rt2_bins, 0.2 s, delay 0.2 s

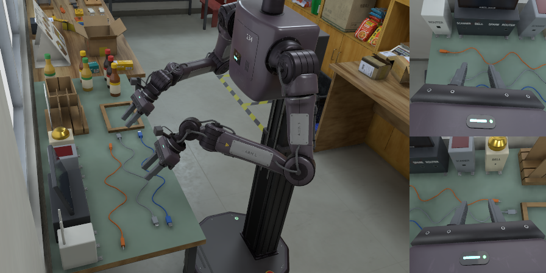R 494 -199 165, 67 5 -74, 7 -100 0, 44. L 495 118 164, 67 -5 -74, -7 -100 0, 44. Base. Camera 757 1118 1032, -34 -75 -57, -93 36 9

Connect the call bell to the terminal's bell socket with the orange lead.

0 131 127 125 128 128 119 154 130 130 127 128 128 137 153 128 128 128
